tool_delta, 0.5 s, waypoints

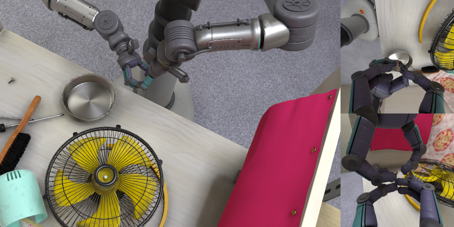R 54 739 433, 55 18 -82, -78 -22 -58, 0, tips 0 -6 84, 8 4 85, -8 5 85. L 54 724 438, -30 95 3, -44 -11 -89, 14, tips 0 14 84, 8 -12 85, -8 -10 84. Camera 913, 14 89 44, 99 -15 0

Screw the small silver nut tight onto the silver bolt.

R500500500t500512489i500493497m500487488 L502504500500500380501t500499499i500499500m500498501
